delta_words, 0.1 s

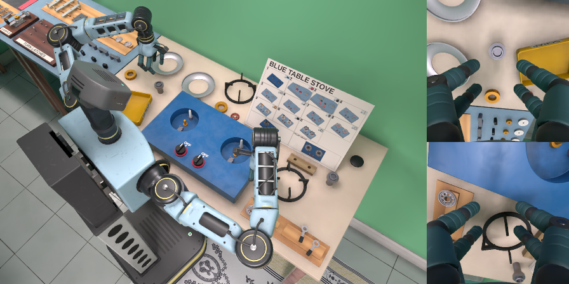R 123 1006 503, 0 100 3, 23 -3 97, 43, tips 19 -30 131, 19 30 131, -19 30 131, -19 -30 131. L -277 955 971, 0 100 -1, -48 -1 -88, 45, tips 19 31 131, 19 -30 131, -19 -30 131, -19 30 131. Base. Camera 1120, -3 85 53, 100 3 0

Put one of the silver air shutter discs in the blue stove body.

R right 14 down 13 near 66 tipnear 1 cw 4 open 1t500500499i500501500m500500500r500500500 L right 0 tipaway 0 open 1i500499500m500500500r500499500 B500500500
